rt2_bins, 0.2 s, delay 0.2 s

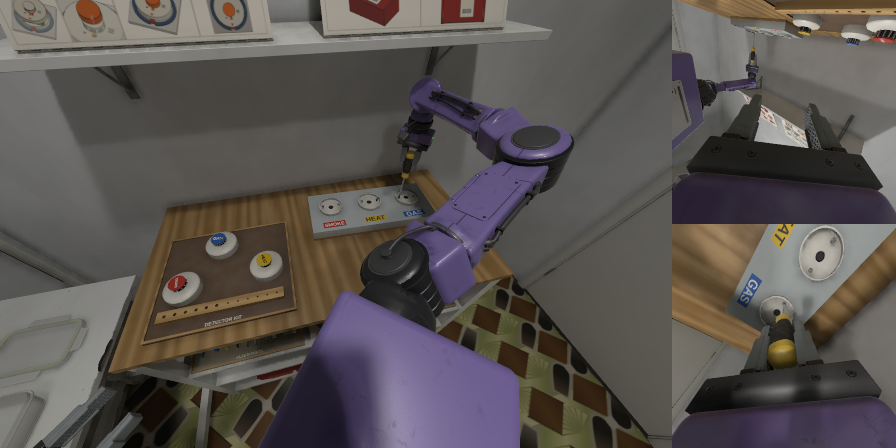R 170 -758 207, 0 0 -100, 100 -7 0, 30. L 396 81 193, 0 -100 -6, 100 0 -1, 60. Base. Head -62 49. Camera 86 -69 647, 30 -58 -76, -89 -46 0

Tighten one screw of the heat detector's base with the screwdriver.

0 146 147 130 128 128 147 199 128 128 128 128 128 128 91 128 128 128 128 128
